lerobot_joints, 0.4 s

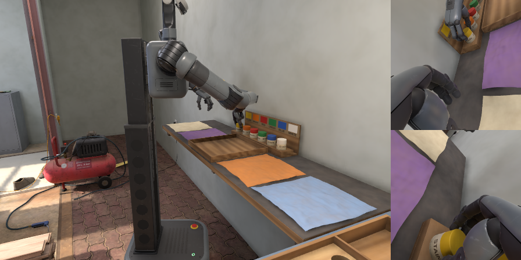R joints 56 2 -65 64 -119 48 141, 432 270 871, 24 3 -97, -13 99 0, 38, tips 17 18 124, 26 73 125, 6 73 125, -14 43 56. L joints 43 141 -120 126 27 28 27, 220 519 936, 5 8 -100, -89 46 -1, 54, tips 17 -12 124, 27 -82 125, 6 -82 125, -13 -40 67. Torso joints 711. Base. Camera 190 -1204 1218, -2 97 -25, 100 2 -1
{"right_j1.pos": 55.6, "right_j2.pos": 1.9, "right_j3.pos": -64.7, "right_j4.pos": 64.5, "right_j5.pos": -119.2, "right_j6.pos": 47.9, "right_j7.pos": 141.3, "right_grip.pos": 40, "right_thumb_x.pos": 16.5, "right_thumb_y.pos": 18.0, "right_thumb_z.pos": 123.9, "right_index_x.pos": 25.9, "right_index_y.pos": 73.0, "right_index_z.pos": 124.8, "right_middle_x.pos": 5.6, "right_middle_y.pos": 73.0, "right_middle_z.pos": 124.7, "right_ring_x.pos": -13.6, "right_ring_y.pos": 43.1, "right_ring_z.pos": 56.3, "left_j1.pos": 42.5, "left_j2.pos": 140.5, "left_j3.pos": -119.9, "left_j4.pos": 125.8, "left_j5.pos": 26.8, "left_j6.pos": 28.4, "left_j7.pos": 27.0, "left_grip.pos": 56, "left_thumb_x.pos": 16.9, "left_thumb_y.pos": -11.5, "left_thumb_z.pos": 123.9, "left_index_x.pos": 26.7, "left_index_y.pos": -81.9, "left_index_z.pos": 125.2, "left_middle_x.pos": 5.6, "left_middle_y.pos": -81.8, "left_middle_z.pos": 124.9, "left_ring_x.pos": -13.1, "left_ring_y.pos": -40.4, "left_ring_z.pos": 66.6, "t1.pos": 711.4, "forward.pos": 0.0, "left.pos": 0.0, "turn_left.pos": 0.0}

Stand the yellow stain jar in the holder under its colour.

{"right_j1.pos": 55.7, "right_j2.pos": 1.9, "right_j3.pos": -64.7, "right_j4.pos": 64.5, "right_j5.pos": -119.2, "right_j6.pos": 48.0, "right_j7.pos": 141.3, "right_grip.pos": 53, "right_thumb_x.pos": 16.4, "right_thumb_y.pos": 11.4, "right_thumb_z.pos": 123.9, "right_index_x.pos": 27.0, "right_index_y.pos": 80.9, "right_index_z.pos": 124.7, "right_middle_x.pos": 5.6, "right_middle_y.pos": 80.9, "right_middle_z.pos": 124.7, "right_ring_x.pos": -13.6, "right_ring_y.pos": 42.1, "right_ring_z.pos": 59.7, "left_j1.pos": 42.5, "left_j2.pos": 140.5, "left_j3.pos": -119.9, "left_j4.pos": 125.8, "left_j5.pos": 26.8, "left_j6.pos": 28.4, "left_j7.pos": 27.0, "left_grip.pos": 56, "left_thumb_x.pos": 16.9, "left_thumb_y.pos": -11.8, "left_thumb_z.pos": 123.9, "left_index_x.pos": 27.0, "left_index_y.pos": -82.5, "left_index_z.pos": 125.2, "left_middle_x.pos": 5.6, "left_middle_y.pos": -81.9, "left_middle_z.pos": 124.9, "left_ring_x.pos": -13.1, "left_ring_y.pos": -40.5, "left_ring_z.pos": 66.6, "t1.pos": 711.4, "forward.pos": -0.2, "left.pos": 0.0, "turn_left.pos": 0.0}
